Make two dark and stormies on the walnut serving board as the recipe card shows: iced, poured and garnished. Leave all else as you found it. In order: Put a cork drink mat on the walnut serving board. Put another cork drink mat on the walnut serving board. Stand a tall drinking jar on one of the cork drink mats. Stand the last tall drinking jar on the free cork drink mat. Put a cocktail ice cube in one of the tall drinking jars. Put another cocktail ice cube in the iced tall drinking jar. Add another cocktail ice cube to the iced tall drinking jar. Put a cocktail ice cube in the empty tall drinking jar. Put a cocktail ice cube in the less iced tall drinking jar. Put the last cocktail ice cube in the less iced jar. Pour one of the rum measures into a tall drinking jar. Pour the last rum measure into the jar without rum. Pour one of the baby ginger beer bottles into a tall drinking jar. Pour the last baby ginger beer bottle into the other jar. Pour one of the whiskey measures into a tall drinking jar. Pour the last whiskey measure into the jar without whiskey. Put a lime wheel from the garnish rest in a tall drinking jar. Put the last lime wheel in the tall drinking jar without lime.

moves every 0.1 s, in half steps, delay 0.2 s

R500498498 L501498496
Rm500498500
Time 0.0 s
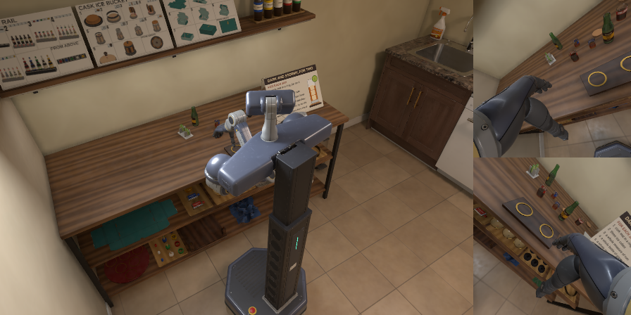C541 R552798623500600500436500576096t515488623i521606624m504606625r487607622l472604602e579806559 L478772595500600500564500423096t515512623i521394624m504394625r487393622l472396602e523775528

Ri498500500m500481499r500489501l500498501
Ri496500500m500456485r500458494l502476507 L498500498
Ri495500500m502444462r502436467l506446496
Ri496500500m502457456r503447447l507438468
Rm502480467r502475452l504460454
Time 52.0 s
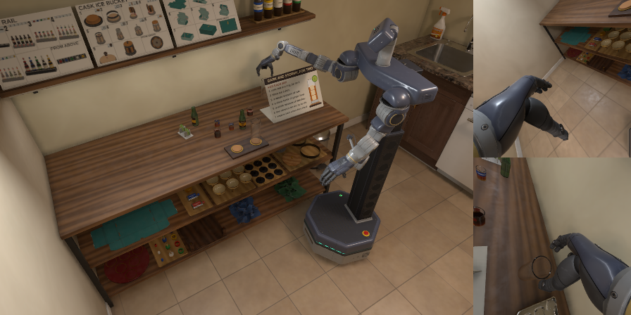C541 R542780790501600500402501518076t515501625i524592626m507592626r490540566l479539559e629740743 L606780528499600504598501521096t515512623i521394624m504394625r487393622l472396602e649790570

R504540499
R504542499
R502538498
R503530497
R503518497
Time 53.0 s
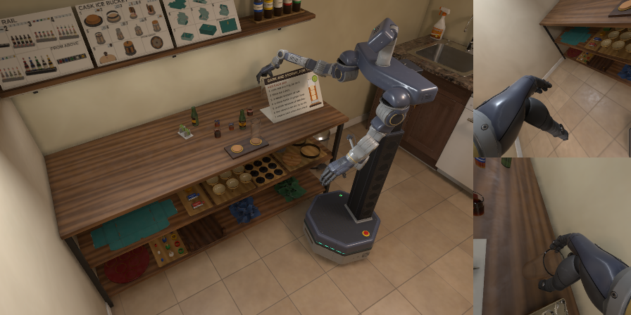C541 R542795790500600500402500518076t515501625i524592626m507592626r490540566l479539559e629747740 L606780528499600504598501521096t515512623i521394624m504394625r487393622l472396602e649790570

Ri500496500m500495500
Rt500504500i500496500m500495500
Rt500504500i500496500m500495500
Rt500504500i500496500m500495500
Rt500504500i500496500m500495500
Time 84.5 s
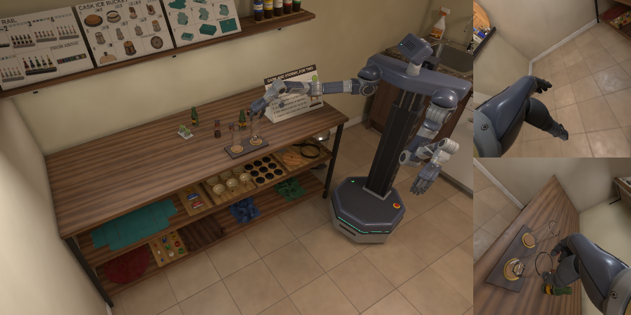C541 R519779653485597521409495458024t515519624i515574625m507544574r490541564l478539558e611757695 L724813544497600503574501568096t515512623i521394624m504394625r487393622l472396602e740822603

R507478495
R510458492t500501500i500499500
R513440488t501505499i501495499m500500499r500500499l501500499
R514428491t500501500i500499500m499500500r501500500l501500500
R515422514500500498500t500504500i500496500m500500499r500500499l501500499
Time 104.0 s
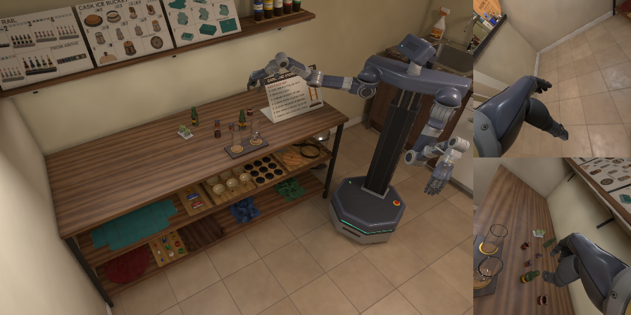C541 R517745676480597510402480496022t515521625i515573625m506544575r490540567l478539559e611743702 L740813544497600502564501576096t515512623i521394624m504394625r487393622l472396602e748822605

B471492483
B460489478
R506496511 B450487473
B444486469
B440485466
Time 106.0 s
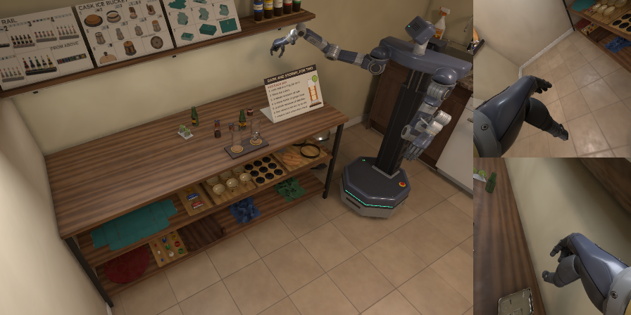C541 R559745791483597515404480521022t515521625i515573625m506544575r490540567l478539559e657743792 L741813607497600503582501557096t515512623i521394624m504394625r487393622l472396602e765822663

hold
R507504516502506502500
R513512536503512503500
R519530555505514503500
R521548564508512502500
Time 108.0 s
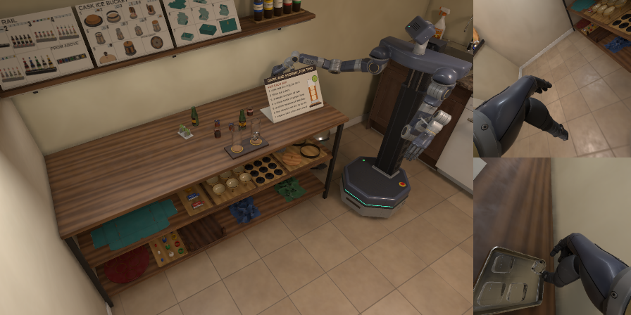C541 R565810819494596526400496493022t515521625i515573625m506544575r490540567l478539559e670776803 L741813607497600503582501557096t515512623i521394624m504394625r487393622l472396602e765822663

hold
hold
hold
hold
R502510502500502500500t500497500i500503500
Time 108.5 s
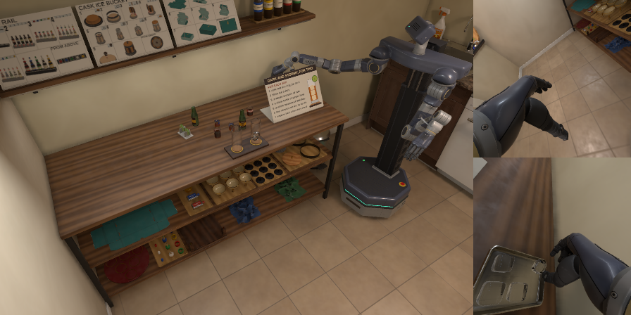C541 R565810819494597525400496492022t515521625i515573625m506544575r490540567l478539559e670776803 L741813607497600503582501557096t515512623i521394624m504394625r487393622l472396602e765822663

R498524508500504500500
R498534510500504500500
R498536510
R500530508
R501520504
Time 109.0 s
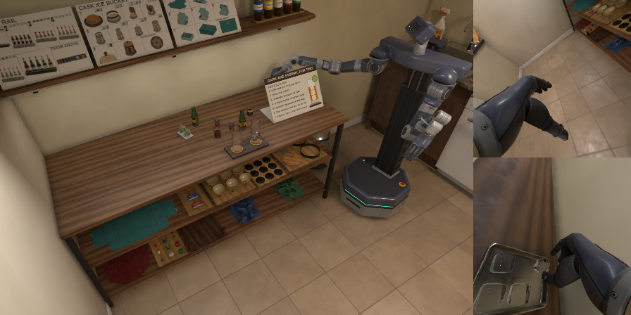C541 R564815821495597526400496494026t515518625i515576625m506544575r490540567l478539559e669776802 L741813607497600503582501557096t515512623i521394624m504394625r487393622l472396602e765822663

hold
R502500500
hold
Rt500507500i500496500
hold
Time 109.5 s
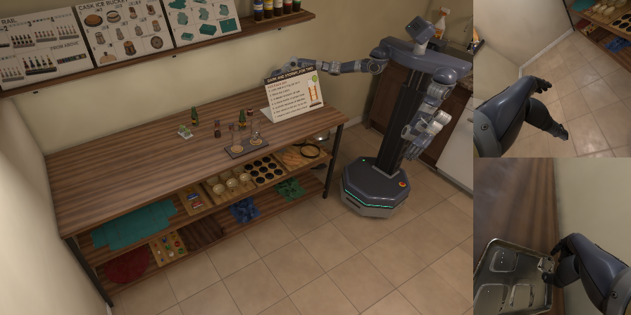C541 R564820822495597526400496494026t515518625i515576625m506544575r490540567l478539559e669778801 L741813607497600503582501557096t515512623i521394624m504394625r487393622l472396602e765822663

Ri500496500
Rt500505500i500496500
Rt500505500i499496500
Rt500500499i499496500
Rt500502499i500499500
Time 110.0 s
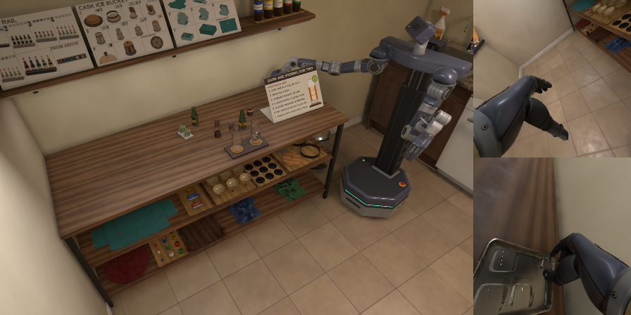C541 R564820822494597526400496494017t515525625i515571625m506544575r490540567l478539559e669778801 L741813607497600503582501557096t515512623i521394624m504394625r487393622l472396602e765822663

Rt501506498i501495499m500500499r500500499
Rt501512498i502492498m500500497r500500497l501501498
Rt501514497i501489497
Rm500500497r500500497l501501497
Rt501512497m500500497r500500497
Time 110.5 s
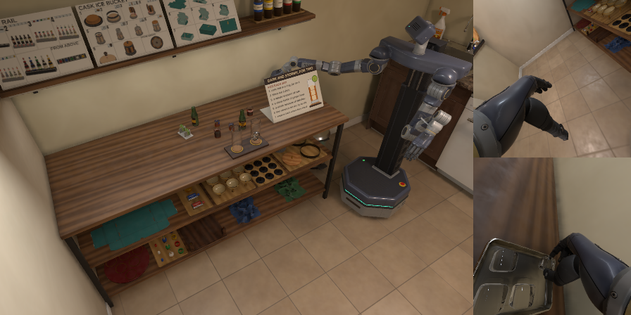C541 R564820822495597526400496494015t515526624i516569625m507544573r490540565l479539558e669778801 L741813607497600503582501557096t515512623i521394624m504394625r487393622l472396602e765822663

Rm500500497r500500497l500500498
Rm500500497r500500497l500500498
Rm500500497r500500497l500500498
hold
Rm500500497r500501497l500501498
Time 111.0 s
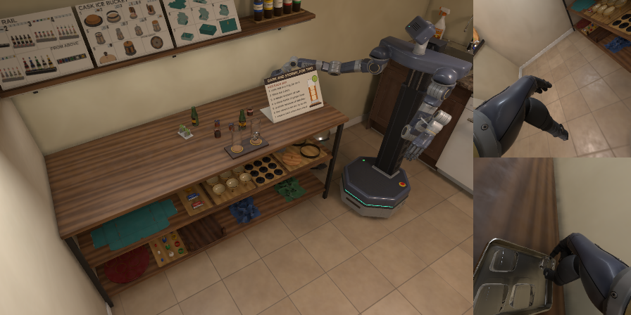C541 R564820822495597526400496494014t515527624i515569625m507544568r490540561l479540555e669778801 L741813607497600503582501557096t515512623i521394624m504394625r487393622l472396602e765822663

R502496498e497510487
R502494498m500500497r500501498l500501498e496514483
R502478498e494504489
R504456499m500501498r500501499l500501498e494492499
R505430497
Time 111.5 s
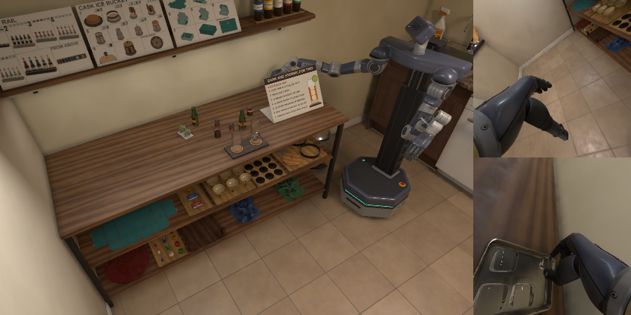C541 R564819822494597525400496494014t515527624i515569625m507544564r490541557l478541552e668779799 L741813607497600503582501557096t515512623i521394624m504394625r487393622l472396602e765822663

R505414495
R507402485r499501499
R511398476
R514398466
R513400458
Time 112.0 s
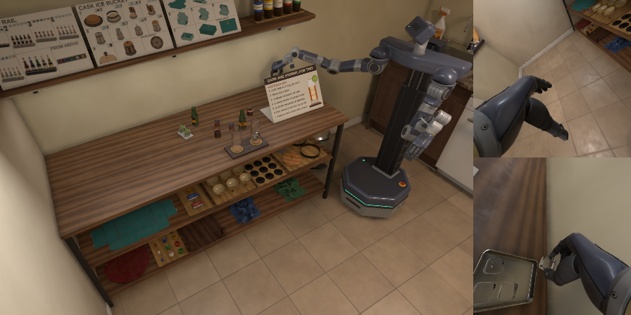C541 R564798820494597526400495494015t515527624i515569625m507545563r490542556l478542550e666774800 L741813607497600503582501557096t515512623i521394624m504394625r487393622l472396602e765822663

R511404449
R509406442e482452490
R505410438t500511498i502489498r500501500e479450483
R502412435e477448474
R497416430500498500500e474444468
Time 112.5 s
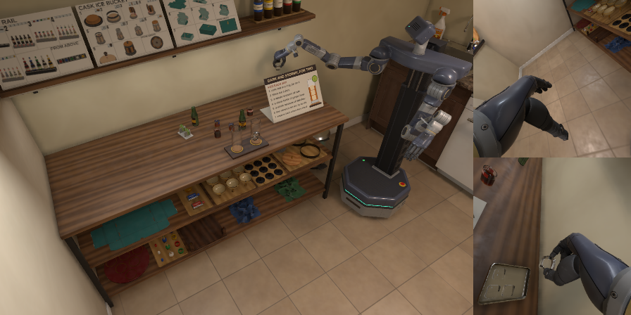C541 R566772807494596526400495495015t515527624i515569625m507545563r490542556l478542550e663763799 L741813607497600503582501557096t515512623i521394624m504394625r487393622l472396602e765822663

R493420427500496500500e475442464
R490428424500494500500
R486434425500494500500
R485454435500494500500
R488474450500494500500
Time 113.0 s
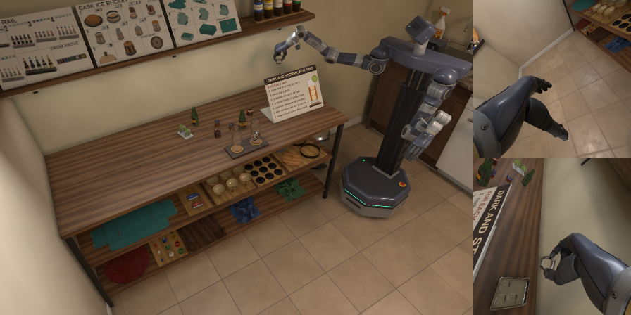C541 R564751787493596525401495491015t514527624i515569625m507545563r490543556l478542550e656748790 L741813607497600503582501557096t515512623i521394624m504394625r487393622l472396602e765822663

R496488472
hold
hold
hold
hold
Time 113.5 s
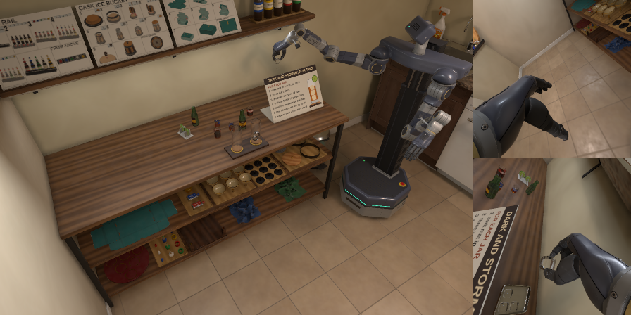C541 R561746778493597525401496488015t514527624i515569625m507545563r490543556l478542550e653741782 L741813607497600503582501557096t515512623i521394624m504394625r487393622l472396602e765822663

B505501503
B514504508
B524508513
B533510518
R498498489502500500500 B541513522
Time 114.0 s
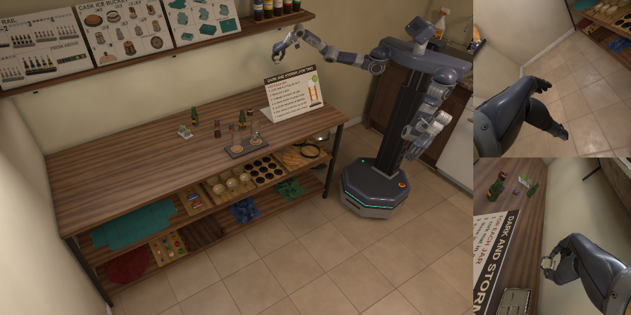C541 R559746773492597524401495487015t514527624i515569625m507545563r490543556l478542550e651741779 L741812604497600502581501559096t515512623i521394624m504394625r487393622l472396602e764822661

B548515526
B552516529
B554517530
B555518531
B555518530
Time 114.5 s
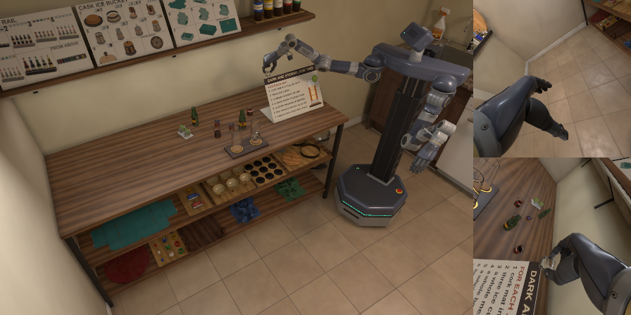C541 R540746729490596524403496477015t514527624i515569625m507545563r490543556l478542550e633741748 L738813579497600503575501566096t515512623i521394624m504394625r487393622l472396602e756822641

B552517529
B547515526
B541513523
B534510519
B525507514
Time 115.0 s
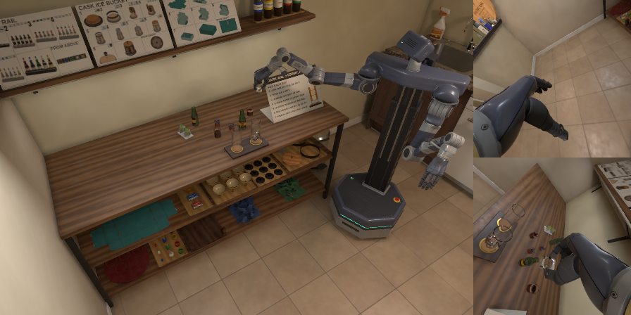C541 R525746680487596523406496467015t514527624i515569625m507545563r490543556l478542550e615741708 L738813552497600503568500574096t515512623i521394624m504394625r487393622l472396602e749822614

B515504508
hold
hold
Rt502511497
hold
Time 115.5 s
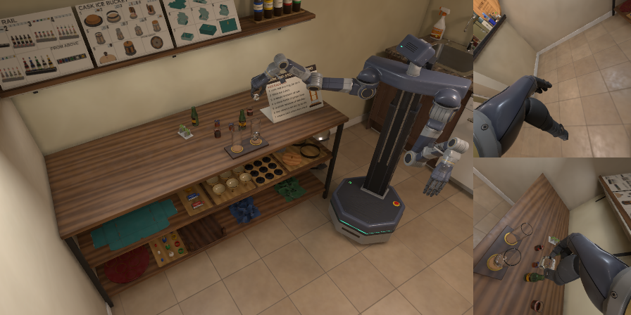C541 R521746663487596523407496463015t514527624i515569625m507545563r490543556l478542550e608742691 L738813543497600502565500576096t515512623i521394624m504394625r487393622l472396602e747822604

hold
hold
hold
hold
hold
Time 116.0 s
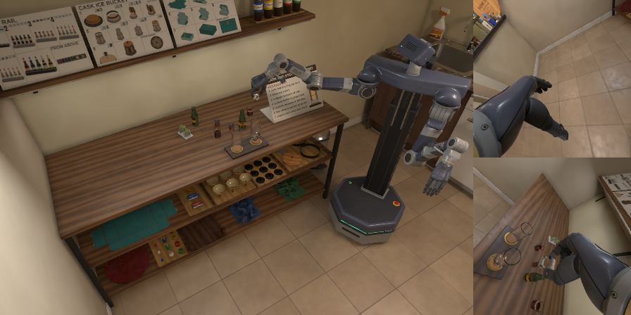C541 R521746663487596523407496463015t515527624i515569625m507545563r490543556l478542550e608741691 L738813543497600502565500576096t515512623i521394624m504394625r487393622l472396602e747822604

hold
R502502482500498500500
R501510466500496500500
R499532457500494500500
R499556457500492500500
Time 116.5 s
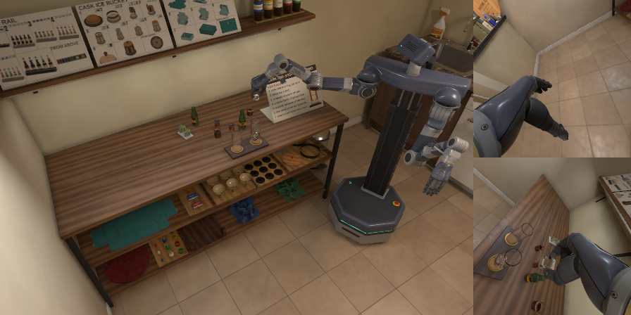C541 R521747661486596522407496463015t515527624i515569625m507545563r490543556l478542550e608741690 L738813543497600502565501576096t515512623i521394624m504394625r487393622l472396602e747822604

R501576469500494500500
R502586482
R502580492500498502500
R502564498
R504548501
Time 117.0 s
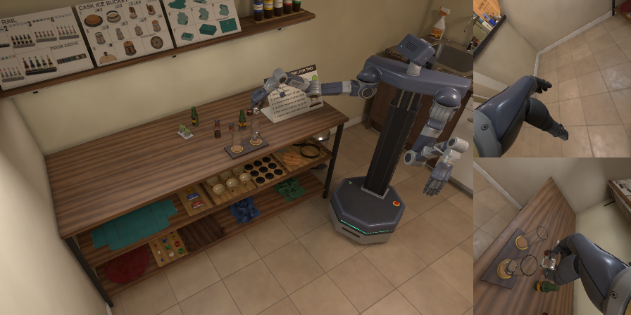C541 R520766653486596522409496458015t515527624i515569625m507545563r490543556l478542550e608753688 L738813543497600502565501576096t515512623i521394624m504394625r487393622l472396602e747822604

R504536499
R504526499
R504520501e502508509
R503514503e501504506
R502508502t500508498i501491498
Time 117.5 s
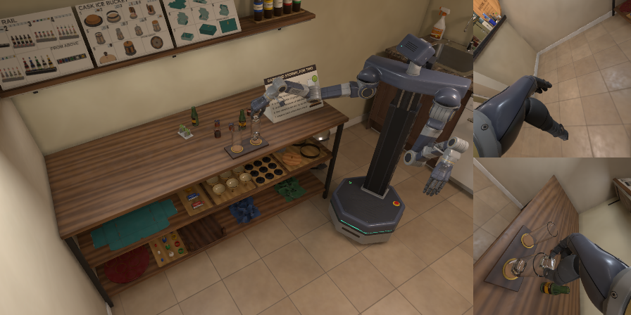C541 R520777653485596522409495458015t515527624i515569625m507545563r490543556l478542550e609763691 L738813543497600502565501576096t515512623i521394624m504394625r487393622l472396602e747822604

Rt500503499i500497499
R504498499t500499500i500501500
Rt500498500i500502500
Rt500497500i500503500
Rt500494500i500505500m500499502r500499502l500499501
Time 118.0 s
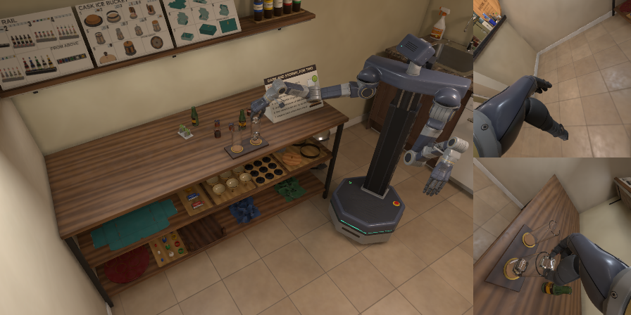C541 R520779653485596522409495458017t515526624i515571625m507545563r490543556l478542550e609764692 L738813543497600502565501576096t515512623i521394624m504394625r487393622l472396602e747822604

Ri500503500m500499506r500498503l500499503
Rt500496500r501496505l501498506
Rm500500506r500499506l501499504
Rm500500506r500500504l501498504
Rr500500502l501498503
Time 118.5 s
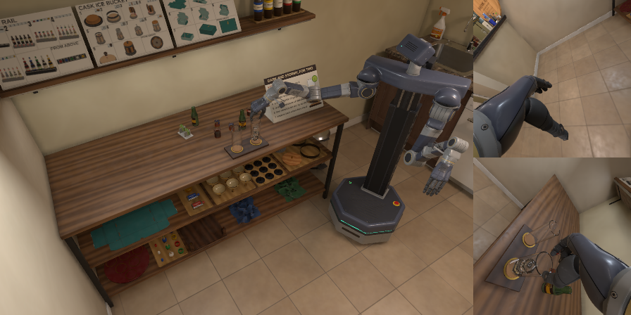C541 R520779653485596522409495458024t515520624i515574625m507544568r490540560l478540555e609764692 L738813543497600502565501576096t515512623i521394624m504394625r487393622l472396602e747822604

Rr500500502
Rr500500502l500500502
R504494499r500500502
R507478495r500500502
R510456492l500500501
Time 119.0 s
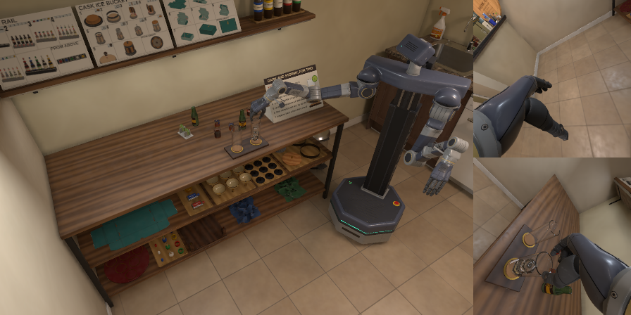C541 R520779653485596522409495458024t515520624i515574625m507544574r490540565l479538559e609764692 L738813543497600502565501576096t515512623i521394624m504394625r487393622l472396602e747822604

R517438489500500498500t500505499i500495499r499500500l501500500
R526428491t500501500i500498500r500500501
R550428505501500496500t500504500i500496500r500500499
R573432520503502495500t500499501i500501501r501500500
R586438529505506495500i500501500
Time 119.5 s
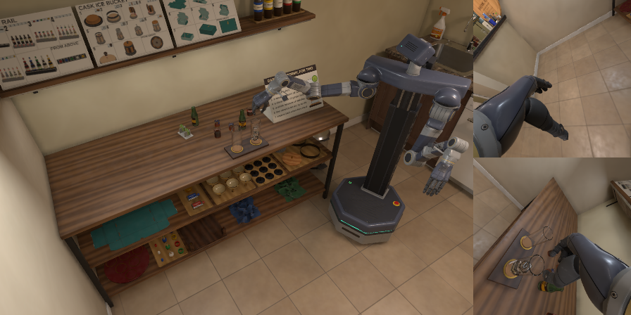C541 R524765651486597522409496458021t515522624i515572625m507544574r490540566l479539559e608758690 L738813543497600502565501576096t515512623i521394624m504394625r487393622l472396602e747822604

R585446531505508495500t500498500l500500501e502482529
R570458526506506493500r499500500
R551468519505506495500
R528484510503504497500
R511494505
